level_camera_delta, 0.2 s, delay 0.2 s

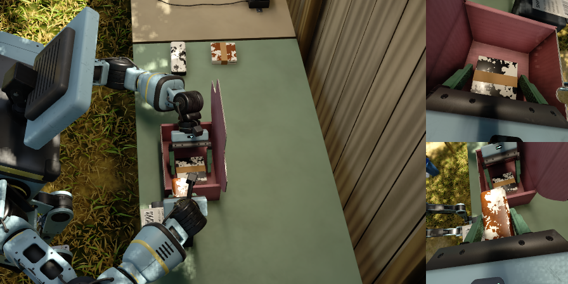R 3 1400 801, -7 73 68, 99 -1 11, 54. L 26 1511 968, 8 71 -70, -99 0 -11, 101. Base. Camera 1541, 5 81 58, 100 -6 0

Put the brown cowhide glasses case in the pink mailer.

R506505552500500500490 L492420518500499500500 B500500500
